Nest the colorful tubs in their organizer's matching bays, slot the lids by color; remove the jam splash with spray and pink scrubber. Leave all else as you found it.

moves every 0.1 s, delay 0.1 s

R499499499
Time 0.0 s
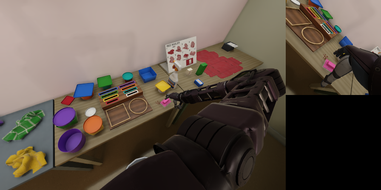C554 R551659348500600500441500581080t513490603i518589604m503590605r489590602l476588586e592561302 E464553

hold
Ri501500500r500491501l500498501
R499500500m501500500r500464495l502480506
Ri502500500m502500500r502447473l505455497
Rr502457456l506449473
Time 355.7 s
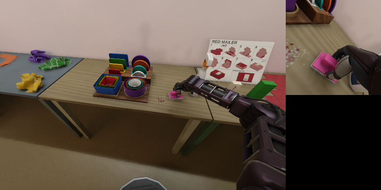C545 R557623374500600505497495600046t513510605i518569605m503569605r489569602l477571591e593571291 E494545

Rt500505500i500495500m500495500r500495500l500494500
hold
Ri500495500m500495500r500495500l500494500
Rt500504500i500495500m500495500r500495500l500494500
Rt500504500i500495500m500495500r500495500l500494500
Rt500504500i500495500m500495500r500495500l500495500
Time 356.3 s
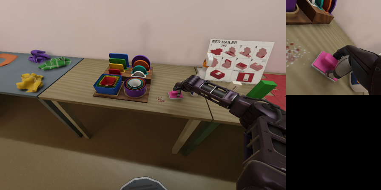C545 R557623374500600505497495600035t513515605i518562605m503563605r489563602l477563592e593571291 E494545

Rt500504499i500497499m500499499r500494500l500497500
Rt501515496i500493498m500497498l500498500
Rt502526492i500486496m500493498r500495500l500496500
Rt503527490i500486496m500492498
Rt502524491i499484495r501494498
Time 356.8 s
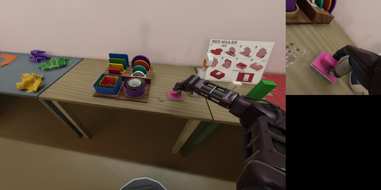C545 R557623374500600505497495600021t513523603i518557605m503558604r489557603l477557592e593571291 E494545

Rt502524491i499483495m501492498r501493498l500498500
hold
Rr500495499
hold
R499498500
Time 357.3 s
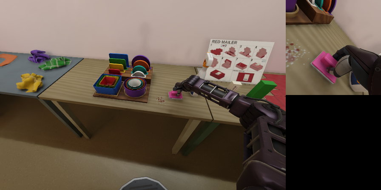C545 R557623374500600505497495600020t515523604i517556605m504556605r490555602l476553592e593571291 E494545

R497490499500498500500t500525490m500494498
R494482498500495500500
R488483496501489500500
R482489494501483500500
R476495493500477500500e500495501
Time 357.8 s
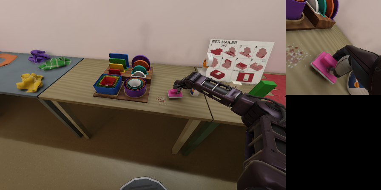C545 R554618373500600505487495599020t514523604i517556605m503556605r489554602l476553592e593569291 E494545

R473497492500474500500e498496503
R472498492500473500500e496499504
R473498492500475500500e494500506
R476499493500478500500
R480501494500482500500
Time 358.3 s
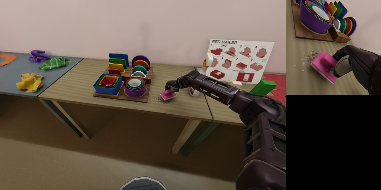C545 R542617370498600504447495585020t514523604i517556605m503556605r489554602l476553592e592568292 E494545

R486505496500487500500t499525490
R491510497500492500500
R496512498500496500500
R498512498
R499508498
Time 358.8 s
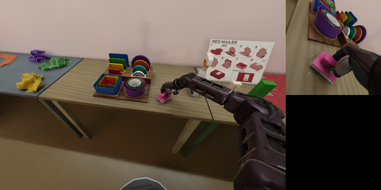C545 R537621368497600504434495575020t514523604i517556605m503556605r489555603l476553592e589570294 E494545

R499503499
hold
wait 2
R499500499
R499501499
R499502499
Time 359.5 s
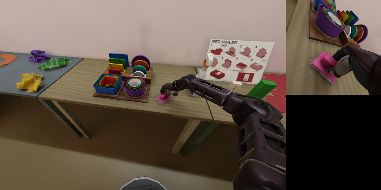C545 R537623368497600504434495575020t514523604i517556605m503556605r489555603l476553592e589571294 E494545

R498502499
R489503497
R479502494
R474502487
R476502481
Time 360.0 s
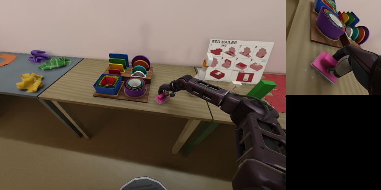C545 R532623367497600504434495575020t513523604i517556605m503556605r489555603l476553592e588571295 E494545

R484503476
R495502477
R510503488
R520503501
R524503513t499525490i500485495m500493497r501494498
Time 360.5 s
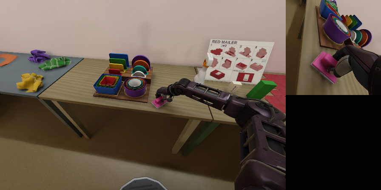C545 R529623360497600504434495575020t513523604i517556605m503556605r489555603l476553592e591571293 E494545

R520503519
R507503520
R493503515
R481503502
R476503489
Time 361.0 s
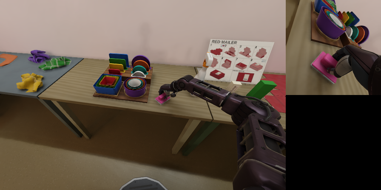C545 R533623368497600504434495575020t512522604i518555605m503555604r490555602l476553592e588572295 E494545

R479502479
R486502475
R501503482
R516503493
R524503506
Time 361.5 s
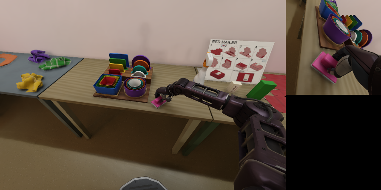C545 R528623360497600504434495575020t512523604i518555605m503556604r490555603l476553592e590572293 E494545

R524503516
R518503521
R511502522t501526490r500495498
R505502514
hold
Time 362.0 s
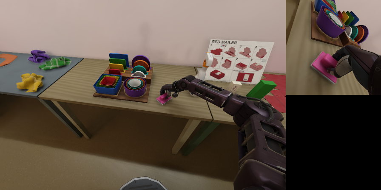C545 R536623368497600504434495575020t512523604i518555605m503556604r490555602l476553592e590572294 E494545

hold
hold
R500491499500501500500
R501483498500503500500
R504480494500509500500
R507482488500515500500
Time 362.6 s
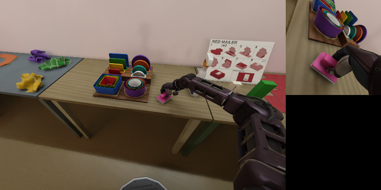C545 R537620368497600504435495576020t512523604i518555605m503556604r489555602l476553592e590570293 E494545

R511484484501520500500
R513486482501523500500
R513487482500525500500t502526490r501496499
R512488482500525500500
R511489484500522500500
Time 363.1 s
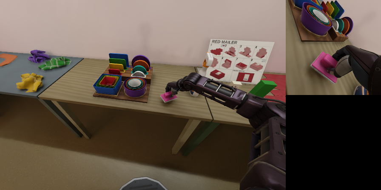C545 R542613361498600505463494593020t512523604i518555605m503556604r490555602l476553592e597567287 E494545

R509491487500518500500
R507493490499514500500
R504495493499509500500
R501497496500505500500
hold
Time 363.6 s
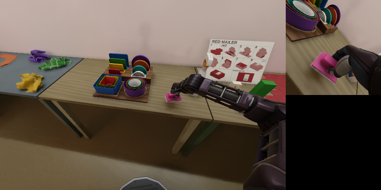C545 R547609355500600505491495599020t513523604i518555605m503556604r490555602l476553592e600566284 E494545

hold
hold
hold
R499507499
R499515499
R500519500
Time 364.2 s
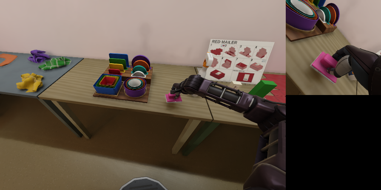C545 R547611355500600506493494600020t513523604i518555605m503556604r490555602l476553592e600566284 E494545

R499519500
R499519499e499504500
R499520499
R500518499
R499516499
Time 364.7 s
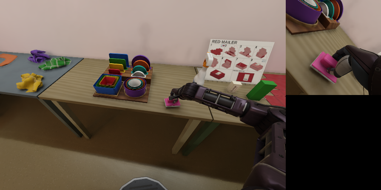C545 R547620355500600506493494600020t513523604i518555605m503556604r490555602l476553592e599569284 E494545

R499509500
Rt503526490i499485495r500496499
hold
hold
R499500500
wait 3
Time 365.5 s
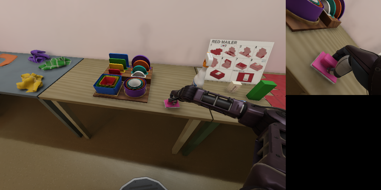C545 R547623356500600506493494600020t513523604i518555605m503556604r490555602l476553592e599571284 E494545

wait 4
Rt502519494i499489497m501495498r500497499
Rt500506499i500497500m500499500r500499500
Rt500499500i500501500m500501500r500501500l500501500
R499500500t500497500i500503500m500503500r500504500l500504500
Rt500494500i500505500m500505500r500505500l500507500
Rt500491500i500509500m500509500r500510500l500511500
Rt500490500i500507500m500506500r500507500l500510500
Ri500504500m500504501
